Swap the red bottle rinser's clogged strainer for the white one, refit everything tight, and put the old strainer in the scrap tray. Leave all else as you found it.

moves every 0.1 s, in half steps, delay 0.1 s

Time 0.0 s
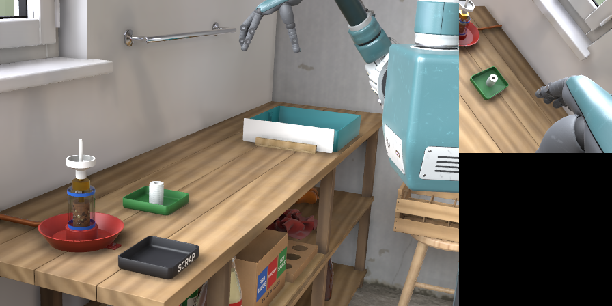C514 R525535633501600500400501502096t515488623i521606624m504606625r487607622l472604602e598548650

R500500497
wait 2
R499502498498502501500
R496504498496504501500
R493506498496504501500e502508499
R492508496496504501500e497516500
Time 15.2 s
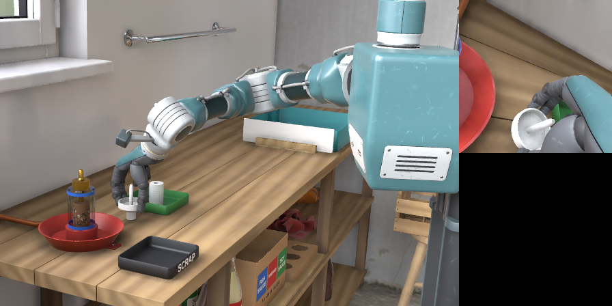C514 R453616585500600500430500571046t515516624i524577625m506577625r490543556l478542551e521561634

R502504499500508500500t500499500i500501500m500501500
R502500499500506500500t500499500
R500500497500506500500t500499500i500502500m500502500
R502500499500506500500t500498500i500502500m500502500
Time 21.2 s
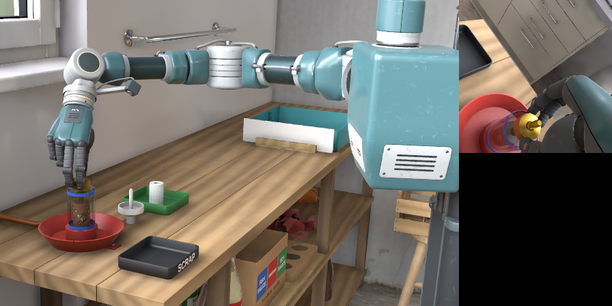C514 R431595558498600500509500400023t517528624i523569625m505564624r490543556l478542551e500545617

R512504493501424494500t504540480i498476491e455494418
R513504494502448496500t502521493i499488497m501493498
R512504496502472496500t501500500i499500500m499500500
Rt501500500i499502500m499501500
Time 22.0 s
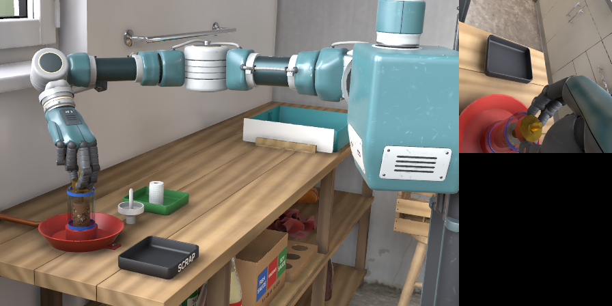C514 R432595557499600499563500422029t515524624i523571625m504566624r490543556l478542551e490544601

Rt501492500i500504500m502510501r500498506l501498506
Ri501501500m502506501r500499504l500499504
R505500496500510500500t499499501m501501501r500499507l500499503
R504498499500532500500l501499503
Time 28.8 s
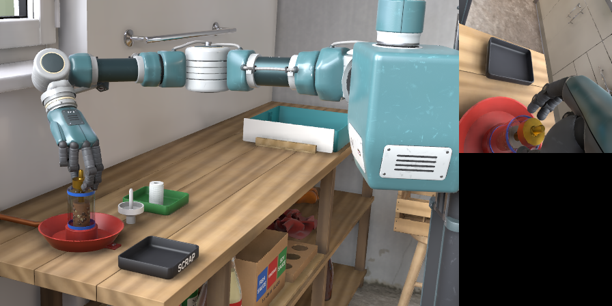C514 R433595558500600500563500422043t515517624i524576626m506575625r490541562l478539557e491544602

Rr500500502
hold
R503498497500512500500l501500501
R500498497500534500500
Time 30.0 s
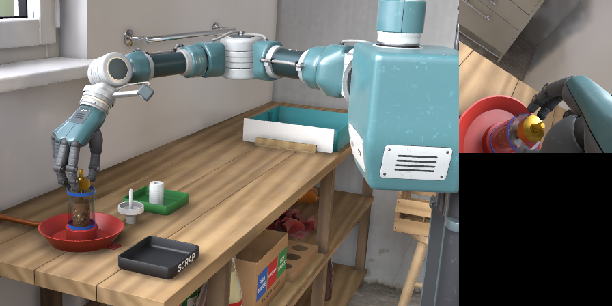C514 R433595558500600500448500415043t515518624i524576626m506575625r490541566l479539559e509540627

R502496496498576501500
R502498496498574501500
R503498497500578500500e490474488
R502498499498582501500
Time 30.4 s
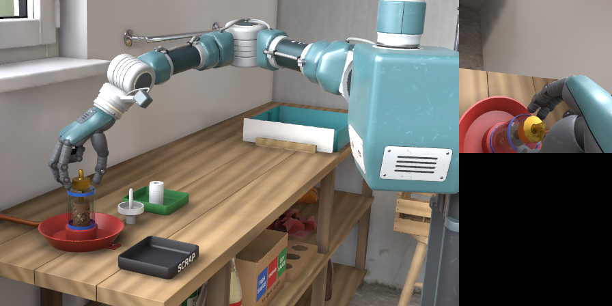C514 R433595558500600500411500454043t515518624i524576626m506575625r490540566l479539559e511532629

R499496496498588501500e471486470
R502500496498598501500
R502498496498606501500e447492437
R502498496500610500500
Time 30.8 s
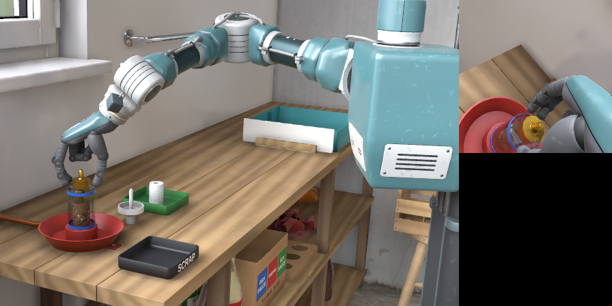C514 R433595558500600500402500519043t515518624i524576626m506575625r490540566l479539559e505529623

R500496497500612500500e441498414
R503500497500612500500
R503500497499612498500e452516415
R505500496499612498500e459502410
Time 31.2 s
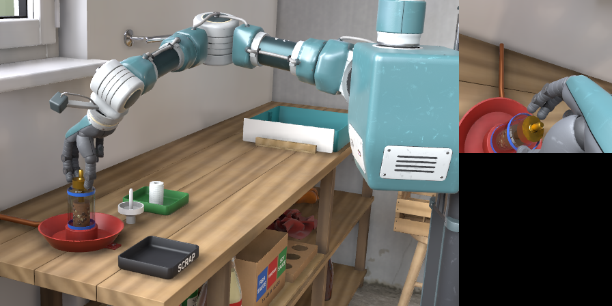C514 R433595558499600500445500584043t515518624i524576626m506575625r490540566l479539559e494529607

R505500496499608498500t500503500i499495499m500498500e467478408
R503496497500594500500t500508500i499494499m500492500e476482422
R503496497500576500500t500510501i500494500m500490501
R504500499499550498500t500504500i500496500m500496500
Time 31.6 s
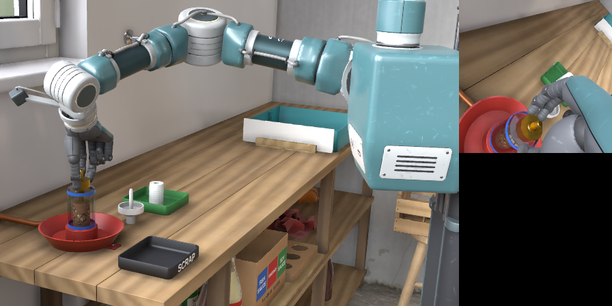C514 R433595557500600500515500599033t515523624i524571625m506571625r490540566l479539559e487527590

R503500497499526498500t500503500i500502500m500496500
R503500497500502500500t500505498i499498499m500497498
R503500497501482502500t501515496i499493499m500493498r500500497l500500498
R502498499500458500500t502521494i499489498m500490496e507484518
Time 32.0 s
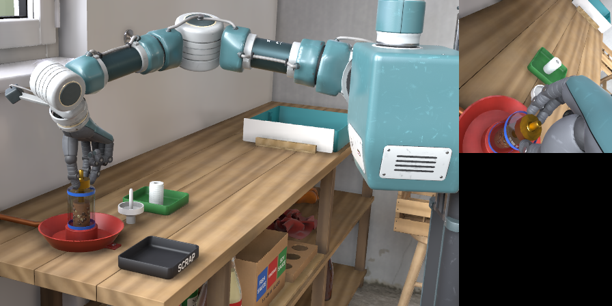C514 R433595557500600500529500596028t515526624i524571625m506567625r490540566l479539559e486529586

R502498499500436500500t501516495i499491498m500492497r500500497l501500497
R500498497500412500500t501516495m500492497r500500497
R499498498501398502500t501517495i499490498m500491497r500500497l501501498e528468560
R497496497501392502500t501518495r500500497l500500498
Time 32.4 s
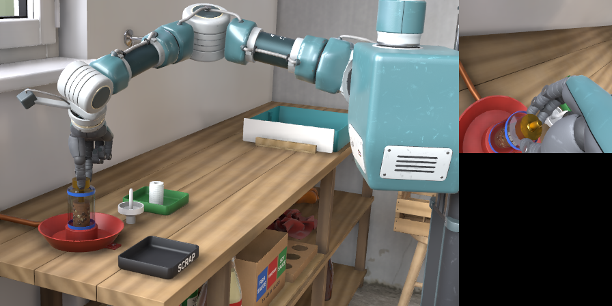C514 R434595558500600500478500598026t515527624i524570625m506567625r490540562l479540556e489525594

R499496496502390499500t503521493i499489497m500489496r500500497l500500498
R499498496502390499500t504523493i498488497m499488496l500500498e546494583
R499498496500390500500r500501497l500501498
R501498494500390500500t504524492l500501498e555502579
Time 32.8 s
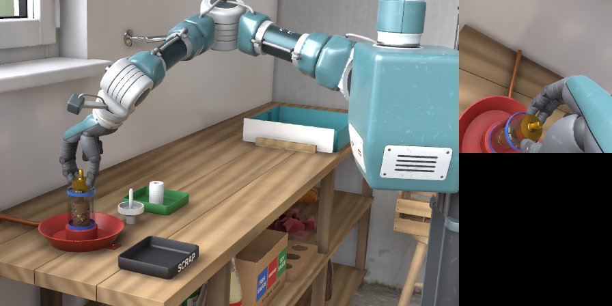C514 R434595558501600501415500553025t514527624i523569625m506566625r490540559l479540554e497521609

R501498494500392500500i499488497r500501498l500501498
R501498494500404500500
R501500494498414501500e534510539
R502500493500422500500r500501499l500501499
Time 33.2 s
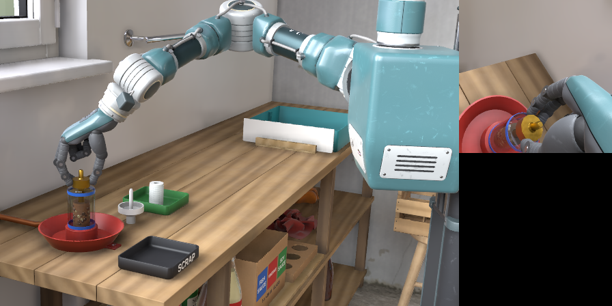C514 R433595558501600501402501482025t514527624i523569625m505566625r490541557l478541551e508522623

R502500493500428500500
R502500493499432498500
R503500495499434498500e501558514
R503502495499430498500e495582509
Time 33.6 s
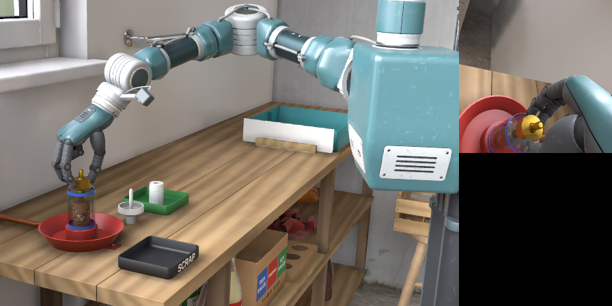C514 R433595558499600501424500435025t514527624i524568625m505566625r490542556l478542551e511525627

R503502495500424497500e482588494
R503502495500418497500
R506504495501406494500
R508504494501394494500
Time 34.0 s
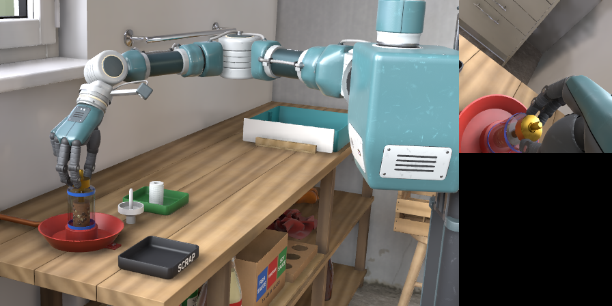C514 R432594558498600501470500405025t515527624i524569625m505565625r490542556l478542551e508540626

R508504494501388494500
R509502495500394497500e434508405
R509502495500414497500e449502415
R509502495502438496500t502516495i499493498m501493497r500501500e465498431
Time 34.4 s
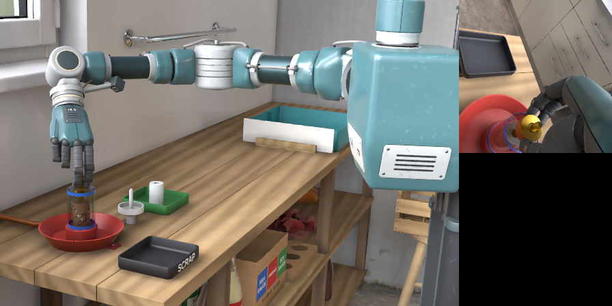C514 R432594558498600499544500410025t515527624i524568625m505565625r490542556l478542551e495544611

R510502497502464496500t500504500i500498500m500498500r500501500
R509502498502484496500t500499500i500501500m500501500r500499500
Ri500502500m500502500r500499500
Rt501500499i500503500m500503500
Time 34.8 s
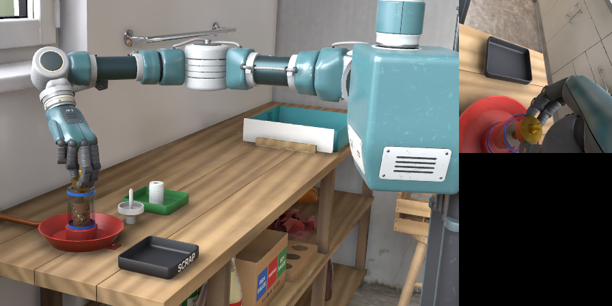C514 R432594557499600499563500422028t515524625i524569625m505566625r490542556l478542551e491543602

R506502498t501499499i500504500m500503500
Rt501494500i500507500m500508500r500499502l500499501
Ri500505500r500499506l501497503
Ri500502500m501505500l500498504
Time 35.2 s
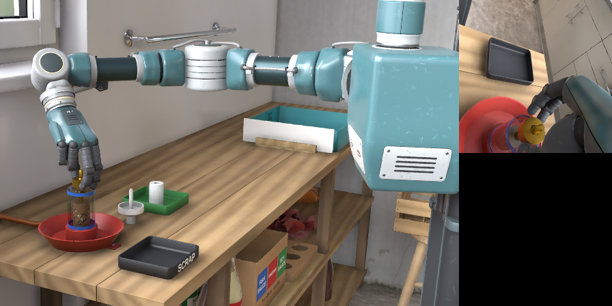C514 R433595558500600500563500422038t515520624i524575625m505572625r491541557l478541551e490543602

R503498497500516500500t500499500l501498504
R502500499500540500500r500500502l500499505
R501500502500570503500r500500502
R501498502500594503500l500501503e553496588
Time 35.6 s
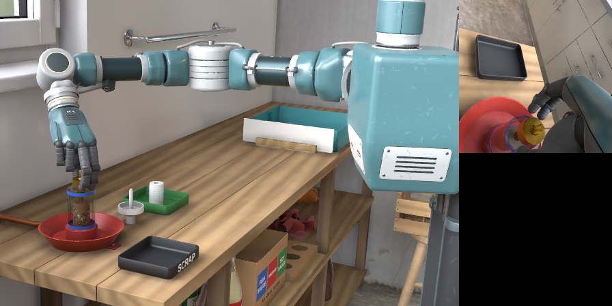C514 R433595558501600500547500412042t516518624i524575625m506575625r491541562l478539557e492544605

R503496500500606503500r499500502l501500502
R503496497498610501500r499500502
R501498494497602503500
R501498494497590503500r500500501e539458538
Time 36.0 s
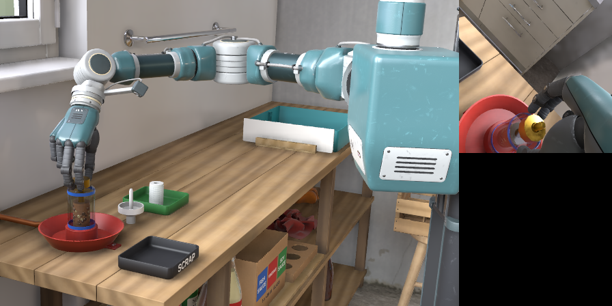C514 R433595558501600501473501404042t516518624i524575625m506575625r490540565l479539559e505542623

R502496496497580503500
R503496497498576501500r500500501
R503500497498574501500e507464502
R502498496498572501500e498458491
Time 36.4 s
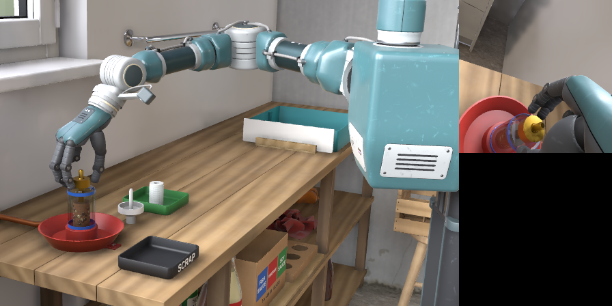C514 R433595558500600500425500434042t516518624i524575625m506575625r490540566l479539560e511534629

R502496496498574501500
R502496496500580500500
R500496497500586500500
R502498496498596501500e459490456
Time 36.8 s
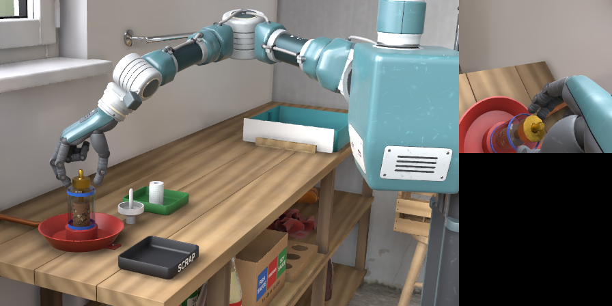C514 R433595558500600500401500484042t516518624i524575625m506575625r490540566l479539560e509527627

R502500496498606501500
R502498496500610500500e440490420
R502500496500612500500
R503498497500612500500e447504412
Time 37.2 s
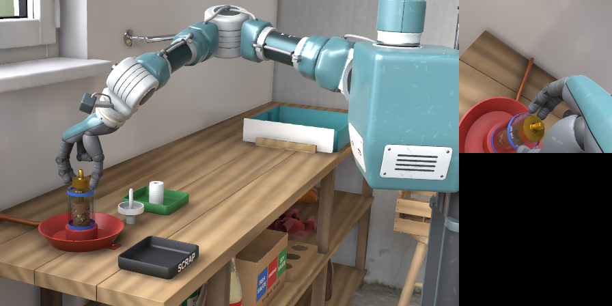C514 R433595558500600500417500556042t516518624i524575625m506575625r490540566l479539560e499526615

R503500497499612498500
R503500497499612498500e458514413
R505502496499608498500t499503500i500498500m500497500e466494410
R505498496500594500500t499508500i500492500m500492500e477482421
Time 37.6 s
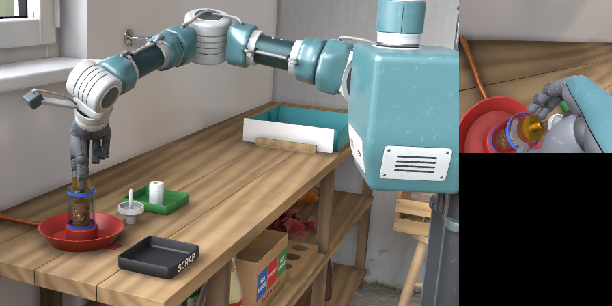C514 R433595558500600500483500599042t516518624i524575625m506575625r490540566l479539560e490527597

R503496497500576500500t500502500i500500501m500499500
R503498500500550500500t501510499i500496500m500496499r500500498l500501498
R504500499499526498500t502517496i499493498m500493497r500500497l501500497
R503500497500502500500t502525493i499487497m500488496r500500497l501500497
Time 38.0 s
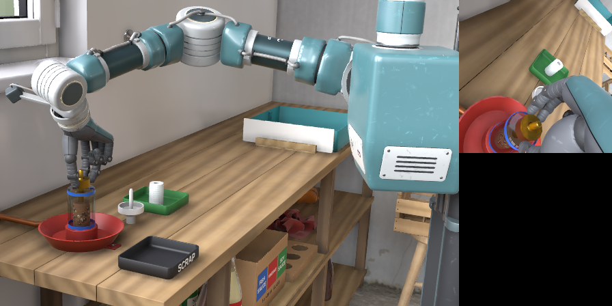C514 R433595558500600500530500595030t515525624i524571625m506570625r490540565l479539559e486526586

R503500497500482500500r500500497l501500497
R502498499500458500500t502522493i498487497m500490497r500500497
R502498499502434499500t501518494i498489497m500492498l500500498
R500498500503412500500t500514496i498491498m500494499r500500497l500500498
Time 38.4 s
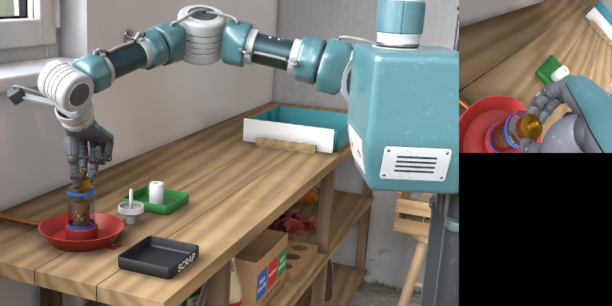C514 R433595557500600500512500599025t516528624i524570625m506567624r490540561l479539555e487526588

R499498498501398502500i499491498l500500498e529472564
R500498497500392500500t501514496r500501497l500501498
R500498497500390500500t502516496m500492498l500501498e541484580
R499498496500390500500t503514496m500493498r500501498
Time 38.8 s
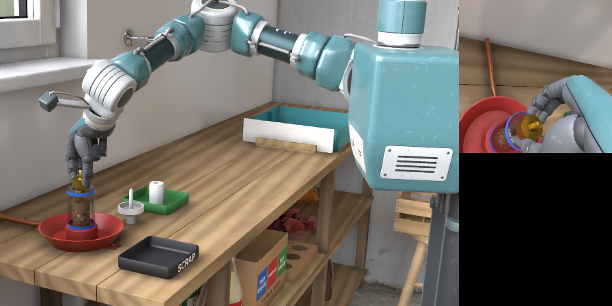C514 R434595558500600500442500581026t514528624i524570625m506568625r490541558l479540553e493521600

R499498496500390500500t503516496i499491498r500501498l500501499e552500584
R499500496503390500500t504519494i499490498m500492497
R501500494501394502500t504522493i499489497m500490496r500501499l500501499e552508568
R501500494500404500500t504523492r499502499l500501499
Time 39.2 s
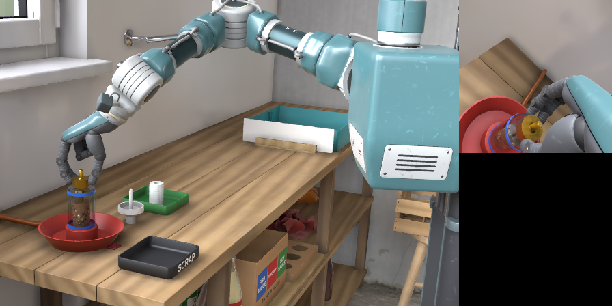C514 R433595558500600501401500515026t514527624i524569625m506567624r490542556l478541551e503520617

R502500496500414500500i498489497
R501500494499422498500
R501500494499428498500
R501500494500432500500
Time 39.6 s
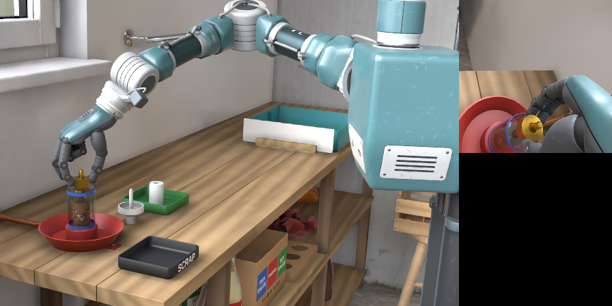C514 R433595558500600501410500455025t514527624i523568625m506567624r489543556l478542551e510522626

R502502493500434500500e499554511
R502502493499430498500e493578508
R503502495499426496500e483592495
R503504495500418497500
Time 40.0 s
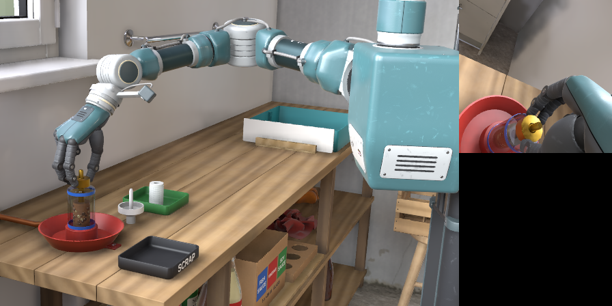C514 R433594558499600500443500418025t515527624i523568625m506566624r489543556l478542551e510532628

R506504495502406496500e458572454
R506504495501394494500e441552430
R508506494501390494500e431528411
R508504494501394494500e438506404
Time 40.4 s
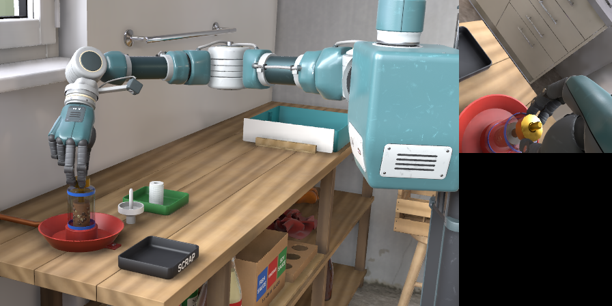C514 R432594558499600500509500400025t516527624i523569625m506566624r489543556l478542551e502545620

R508504494501414494500e444496409
R509502495501438494500t502516496i499493499m500494499e465490431
R509502495500464497500t500504500i500498500m500499500
R510504497500484497500t500499500i500501500m500501500
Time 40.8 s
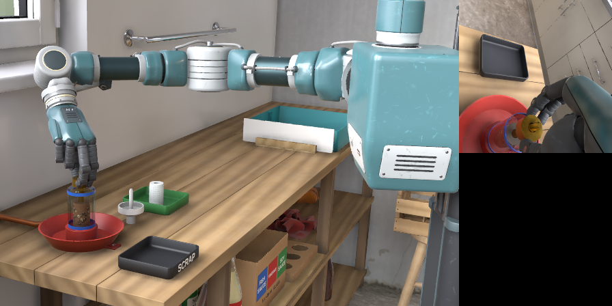C514 R432594558499600499560500420026t516526624i523569625m505566624r489543556l478542551e492544604

R509504498t500499500i500502500m500502500
R507504497502498496500t500499499i500503500m500503500
Rt501499500i500503500m500502500
R505500496t500495500i500505500m500506500r500499502l500499501
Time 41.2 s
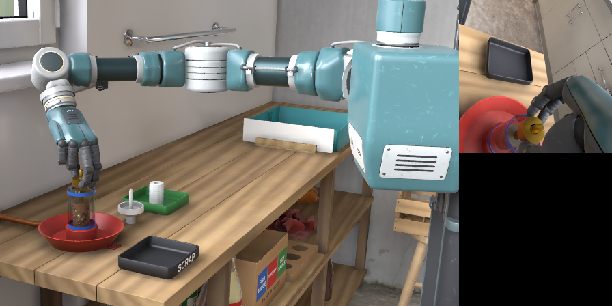C514 R433595558500600500563500422032t515523624i524571625m505569624r489543556l478542551e491544602

R503498497500500500500t500495500i500503500r501496504l501498505
Ri500502500m501504501r500499505l501499504
R503498497500516500500t500498500i500501500m501502501r500499503l501498504
R502498499500540500500r500501505l501499504
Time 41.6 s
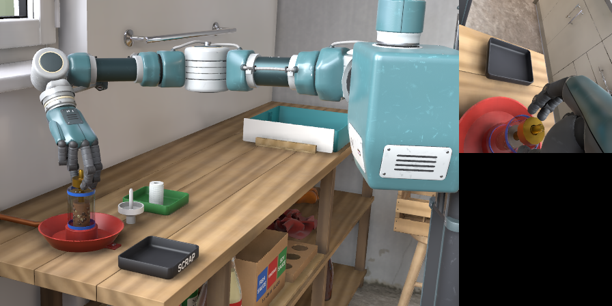C514 R433595557500600500562500422041t515518624i524574625m506574625r490541560l478540555e490544601

R503500500501570502500l501499504e538502570
R503500500500594503500l500500503
R503498500498606501500r500500502
R502496499497610503500l500500501e565484581
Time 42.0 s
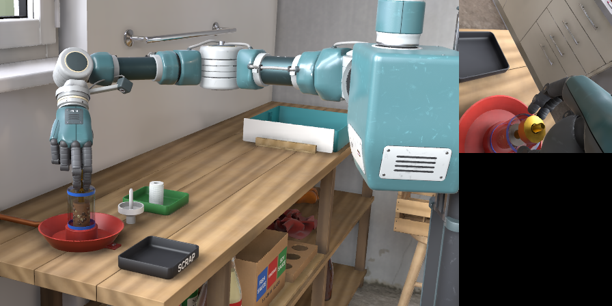C514 R433595558500600501513501401042t515518624i524575625m506575625r490541564l479539559e498545615

R502496496497602503500
R503496495497590503500r500499501
R502498496498582501500e528456526
R500496497498578501500
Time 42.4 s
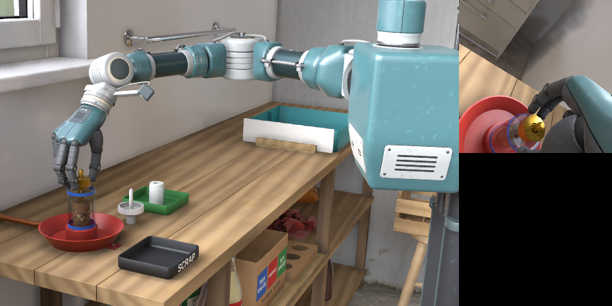C514 R433595558500600500445500416042t515518624i524575625m506575625r490541566l479539560e509540628

R502496496498574501500
R505500496498574501500e499498498
R503498497498580501500
R500498497498586501500
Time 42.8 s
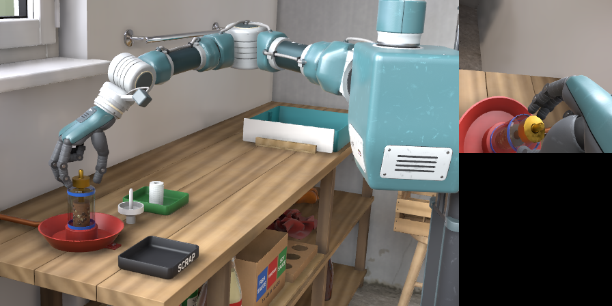C514 R433595558500600500410500457042t515518624i524575625m506575625r490540566l479539560e511534629

R499496496500592500500
R502498496500602500500
R502498496500610500500e443492433
R502498496500612500500
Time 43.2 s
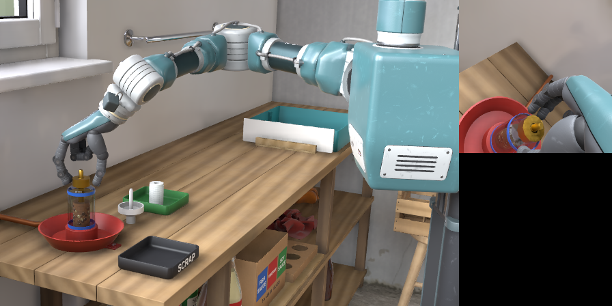C514 R433595558500600499403500525042t515518624i524575625m506575625r490540566l479539560e505534623

R500498497501612502500
R503500497500612500500e448512416
R505500496499612498500e454488411
R505500496500612497500e462456402
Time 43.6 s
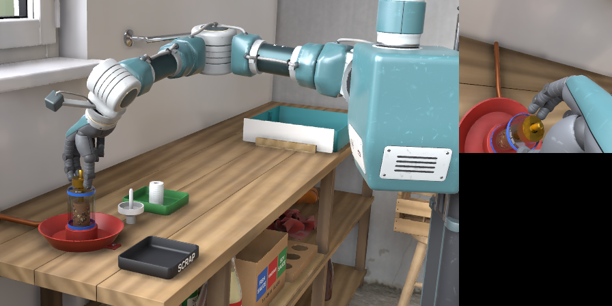C514 R433595558499600499451500587042t515518624i524575625m506575625r490540566l479539560e493534607

R503498497502604499500t500505500i500496500m500495500e470454406
R503494497500590500500t500510500i500490500e480478427
R504496499498568501500i500494500m500495500
R503498500500542500500t500503500i500501500m500495500
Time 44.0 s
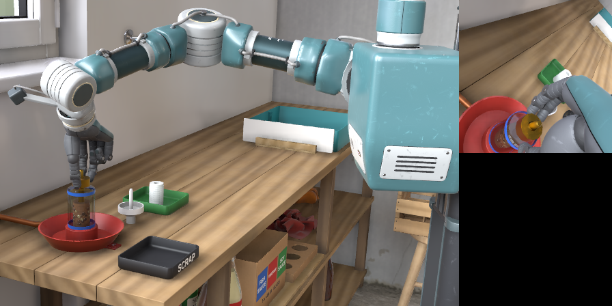C514 R433595557500600500519500598031t515524624i524570626m506571625r490540566l479539560e487527589

R503500497t500498500i500499500m500499500
R502500496500498500500t501507498i499494499m500497499r500500499l500500499
R502500499500476500500t502516496i499489498m500494497r500500497l501500497
R502498499500452500500t501510498i499493498m500496498
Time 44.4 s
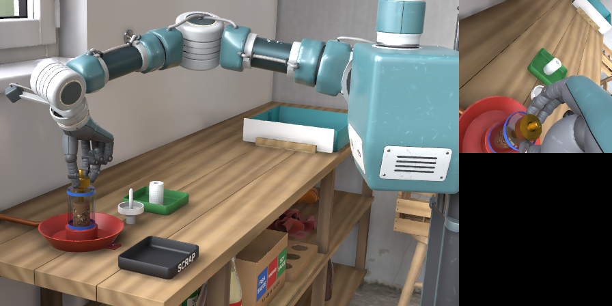C514 R433595557500600500528500596028t515526624i524570626m506568625r490540565l478539559e486529586

R500498497500428500500t501511497i499492498m500496498r500500497l501501497
R500498497500406500500t501514497i499491498m500495499r500500497l501501497e523470554
R500498497501394502500t502516496i499489498m500493498
R499498496501390502500t503518495i499488497m500492497r500500497l500500498
